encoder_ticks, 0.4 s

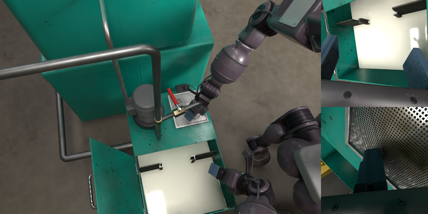R joints 27 55 -33 84 16 -3 -69, 509 -373 347, 56 32 -77, -64 -42 -64, 0. L joints 108 27 -122 110 -8 -57 42, 474 -84 498, 34 -57 -75, -79 26 -56, 94. Torso joints 32. Camera 727 12 1427, -8 -39 -92, -98 22 0
2355,2669,1675,3007,2235,2013,1258,0,3278,2356,658,3303,1960,1403,2529,94,32

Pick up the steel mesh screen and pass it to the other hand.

2355,2668,1674,3004,2232,2016,1259,0,3278,2356,658,3304,1960,1403,2529,94,31
